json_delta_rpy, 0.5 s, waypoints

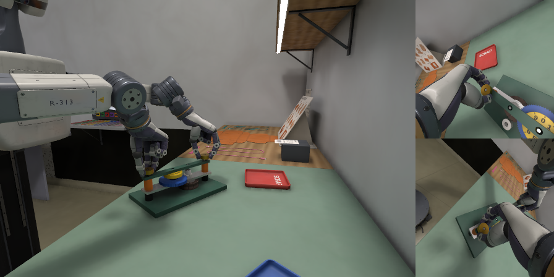R 509 -74 923, 0 -1 -100, 1 100 -1, 22, tips 16 28 124, 23 64 125, 6 66 125, -10 42 56, -22 42 51. L 628 87 923, 0 0 -100, -91 -40 0, 23, tips 16 -28 124, 24 -65 125, 7 -67 125, -10 -42 56, -22 -42 51. Base. Camera 781 -603 1121, -20 96 -20, 98 20 0

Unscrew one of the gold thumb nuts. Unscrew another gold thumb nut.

{"right": {"position": {"x": 0.8, "y": 0.1, "z": 1.3}, "rotation": {"roll": 0.3, "pitch": 0.3, "yaw": 6.6}, "grip": 0.30, "thumb": {"thumb_x": -0.4, "thumb_y": -4.8, "thumb_z": 0.2}, "index": {"index_x": -0.4, "index_y": 4.8, "index_z": 0.4}, "middle": {"middle_x": 0.0, "middle_y": 4.4, "middle_z": 0.1}, "ring": {"ring_x": -0.1, "ring_y": 0.3, "ring_z": -0.1}, "little": {"little_x": 0.6, "little_y": -0.8, "little_z": 0.6}}, "left": {"position": {"x": 1.2, "y": 0.8, "z": 0.6}, "rotation": {"roll": 0.2, "pitch": 0.1, "yaw": 6.3}, "grip": 0.31, "thumb": {"thumb_x": 0.3, "thumb_y": 4.9, "thumb_z": 0.3}, "index": {"index_x": -0.2, "index_y": -5.3, "index_z": 0.4}, "middle": {"middle_x": 0.5, "middle_y": -4.5, "middle_z": 0.4}, "ring": {"ring_x": -0.5, "ring_y": 0.5, "ring_z": 0.6}, "little": {"little_x": 0.7, "little_y": 0.8, "little_z": 0.7}}}
